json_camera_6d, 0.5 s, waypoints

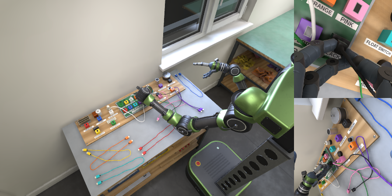R 403 -209 1373, -69 10 72, 64 54 54, 126, tips 0 -75 145, 12 74 146, -12 74 146. L -7 -4 1422, -7 33 94, 54 -78 31, 0, tips 0 6 143, 12 -15 147, -12 6 142. Base. Camera 1995, -2 -61 -79
{"right": {"position": [0.403, -0.209, 1.373], "rotation": [0.338, -0.835, 0.434, 0.645, 0.542, 0.539], "gripper": 0.126, "thumb": [0.000, -0.075, 0.145], "index": [0.012, 0.074, 0.146], "middle": [-0.012, 0.074, 0.146]}, "left": {"position": [-0.007, -0.004, 1.422], "rotation": [-0.840, -0.529, 0.124, 0.539, -0.783, 0.310], "gripper": 0.000, "thumb": [0.000, 0.006, 0.143], "index": [0.012, -0.015, 0.147], "middle": [-0.012, 0.006, 0.142]}, "base": [0.000, 0.000, 0.000]}

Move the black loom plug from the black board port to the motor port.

{"right": {"position": [0.403, -0.210, 1.373], "rotation": [0.339, -0.834, 0.435, 0.643, 0.543, 0.540], "gripper": 0.126, "thumb": [0.000, -0.075, 0.145], "index": [0.012, 0.074, 0.146], "middle": [-0.012, 0.074, 0.147]}, "left": {"position": [-0.008, -0.007, 1.417], "rotation": [-0.845, -0.518, 0.132, 0.534, -0.803, 0.267], "gripper": 0.000, "thumb": [0.000, -0.025, 0.119], "index": [0.012, 0.017, 0.129], "middle": [-0.012, 0.025, 0.128]}, "base": [0.000, 0.000, 0.000]}
